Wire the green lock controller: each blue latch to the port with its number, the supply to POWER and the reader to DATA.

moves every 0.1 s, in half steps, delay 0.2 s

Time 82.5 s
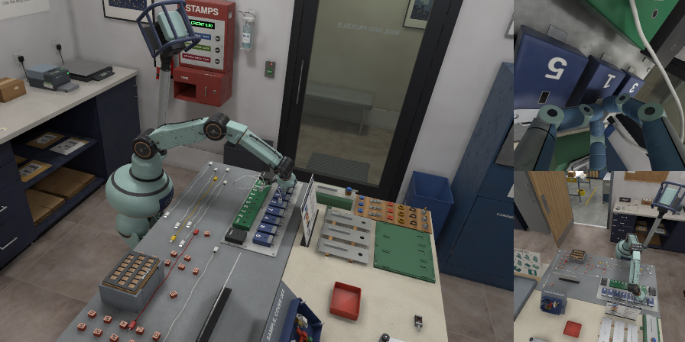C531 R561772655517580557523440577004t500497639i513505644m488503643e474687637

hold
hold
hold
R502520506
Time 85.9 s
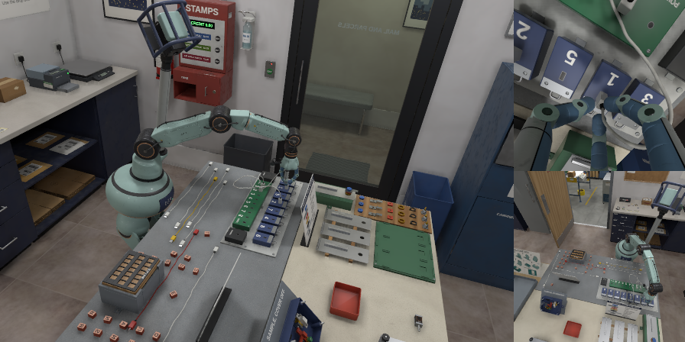C531 R561765656500600500529500596011t500487646i512507646m488507647e476686656

Rt500502500i498499500m502499500
Rt500505498i494496497m508496496
Rt500510495i487492492m514492491
Rt500502499i497498498m504498498
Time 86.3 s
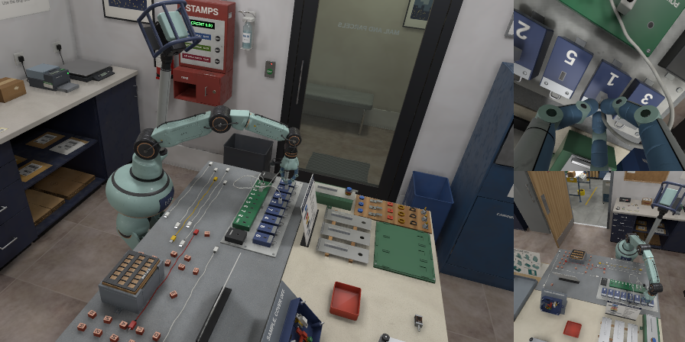C531 R561765656500600500529500596004t500490646i509505646m491505646e476686656

Rt500506497i490495494m511494494
R500506500t500501500i497499499m504499499
R500514500t500507496i489495493m511494493
R500520500t500513492i481491487m518490487
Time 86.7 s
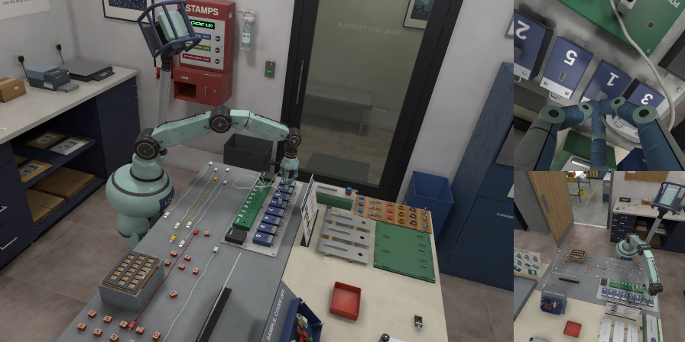C531 R561765656500600500529500596000t500493645i508503645m492504645e476686656

R500526500i481491487m519490487
R500528500t500509495i485494492m514493491
R499532498t500505498i491496496m509496496
R497536500t500501500i496499499m504499499
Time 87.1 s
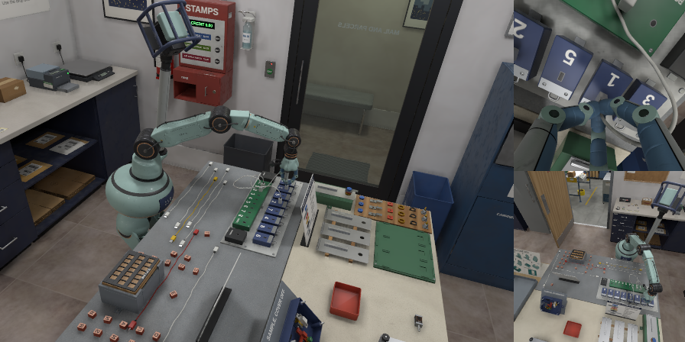C531 R561767656501600500529500596000t500494644i507502644m493503644e476687656

R499538498
R499534498
Rt500502499i493499498m507499498
Rt500503499i492499498m508499498
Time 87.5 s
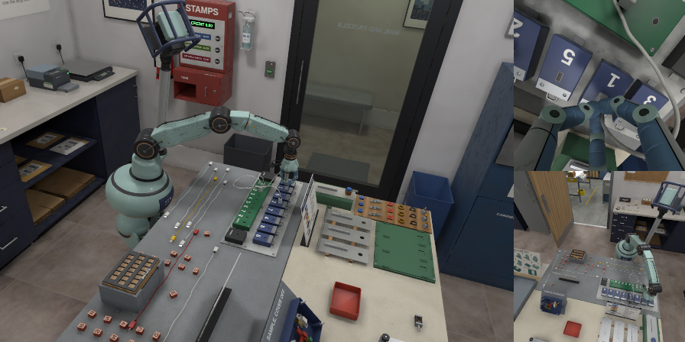C531 R561768656502600500529500596000t500494644i508502643m492502644e476687656

Rt500504498i491498497m509498497
R499528498i490498497m510498497
R497514500498500501500t500505497i489497496m511497496
R496500501
R497498500500502500500t500501499i494500498m507500498
R497498500t500491501i504505500m498505500
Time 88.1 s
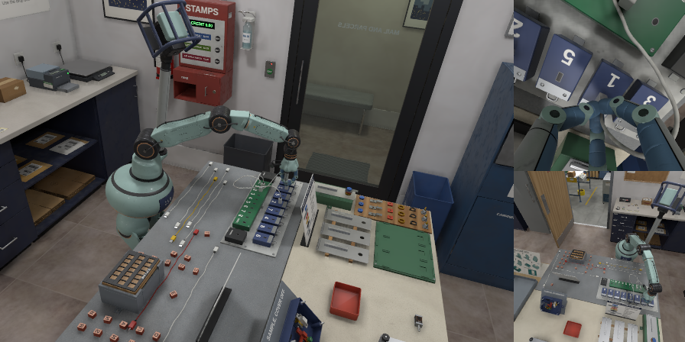C531 R561767656502600500529500596000t500494644i507501644m491501645e475686656

R497500500t500485502i510509502m491509502
Ri511509502m491509501
Rm491508501
Rt500497501i504502501m496503501
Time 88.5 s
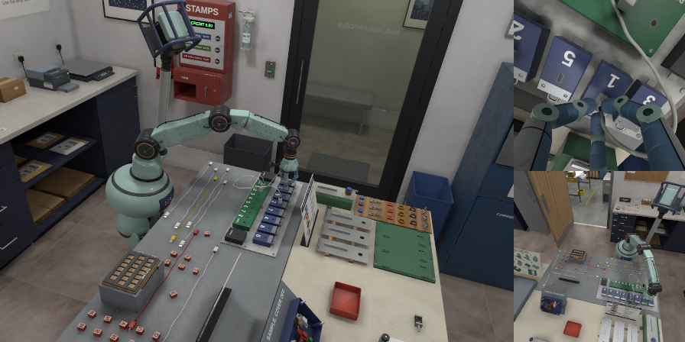C531 R561767656502600500530500596019t500482646i515508646m485508646e475685656

Rm499500501
R500498500
R500484500m501499500
R500464500
R500432500500504503500
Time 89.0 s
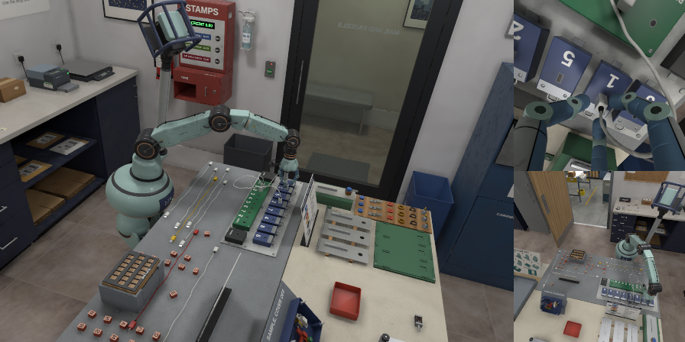C531 R561767656502600500530500596027t500479647i519511647m481511647e475685656

R496408495501510507500
R475406477503524513500
R453424453507536518500
R434456430508546522500
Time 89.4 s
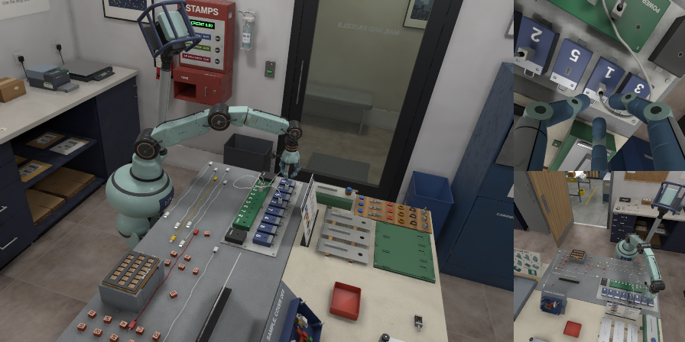C531 R560751656498600500535500594027t500479647i519511647m482511647e474682655

R419488416508550528500
R414500413509554529500
R415502414509558529500
R418502418510558531500
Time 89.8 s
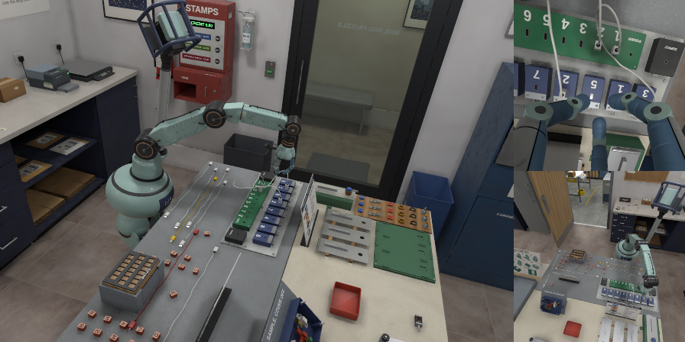C531 R544743640483598509565504576027t500479647i519511647m482511647e468675644

R422502422510558531500
R426502424510558531500
R427502425509558532500
R427502425509558532500
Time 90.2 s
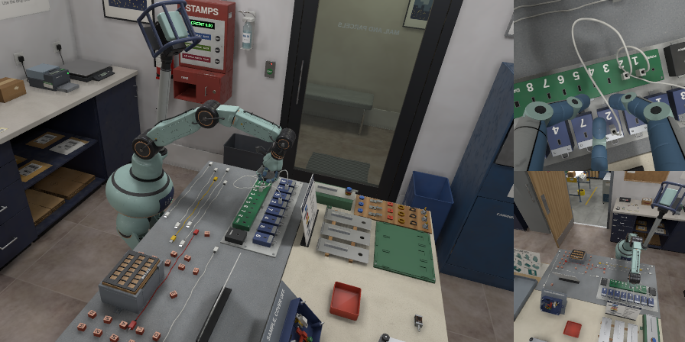C531 R526743624470592527589516542027t500479647i519511647m482511647e463672632

R428502427510556531500
R430502429509556529500
R428502430509558529500
R428502430509558529500
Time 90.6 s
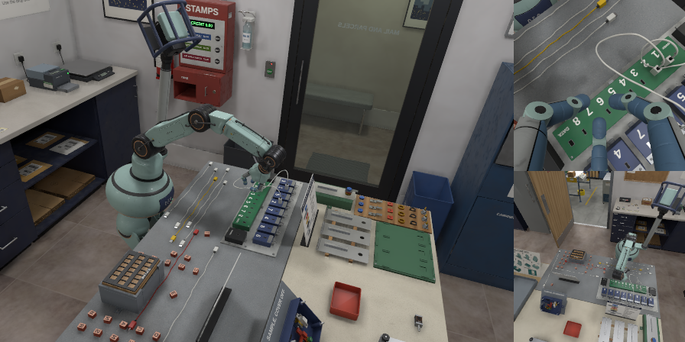C531 R510743608467581548593536503027t500479647i519511647m482511647e457672619

R428502430509556529500
R426502427510556531500
R424500428510558531500
R423504426509558529500
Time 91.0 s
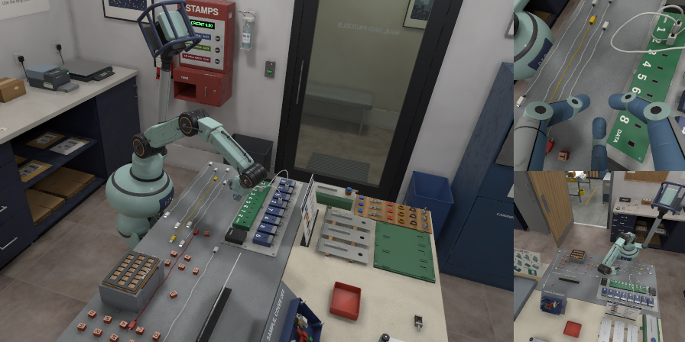C531 R495743594475571566577556469027t500479647i519511647m482511647e449672607

R420506423509556529500
R418514420509556529500
R415522420509558529500
R414538423509556529500
